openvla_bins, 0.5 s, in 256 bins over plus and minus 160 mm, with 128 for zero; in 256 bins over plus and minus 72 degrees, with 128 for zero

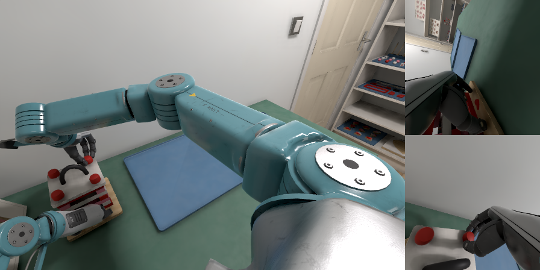R -353 71 592, -1 80 60, -4 -60 80, 18, tips 14 31 124, 24 64 125, 7 64 124. L -313 247 561, -29 43 86, -81 36 -45, 47, tips 10 -4 123, 13 -89 125, 6 -43 73. Base. Head -59 37. Camera 559, 0 -80 -60

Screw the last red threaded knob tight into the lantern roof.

128 129 128 128 66 82 64 126 117 131 129 134 129 128 134 129 128 128 128 128 128 128 121 128 128 128 128 128 128 128 128 128 128 128 128 128 128
